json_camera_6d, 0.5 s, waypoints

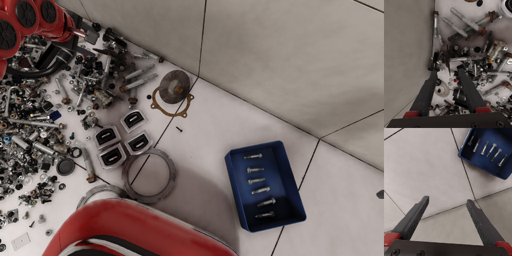R 400 167 446, 6 24 97, -52 -82 23, 80. L -279 -236 660, 8 -9 99, -26 96 11, 45. Camera 728, 2 -29 -96
{"right": {"position": [0.400, 0.167, 0.446], "rotation": [-0.852, 0.519, -0.074, -0.521, -0.822, 0.232], "gripper": 0.080}, "left": {"position": [-0.279, -0.236, 0.660], "rotation": [0.963, 0.264, -0.058, -0.257, 0.961, 0.106], "gripper": 0.045}}

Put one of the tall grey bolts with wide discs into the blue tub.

{"right": {"position": [0.399, 0.168, 0.446], "rotation": [-0.852, 0.518, -0.075, -0.520, -0.822, 0.232], "gripper": 0.080}, "left": {"position": [-0.276, -0.241, 0.732], "rotation": [0.959, 0.279, -0.059, -0.271, 0.956, 0.114], "gripper": 0.045}}
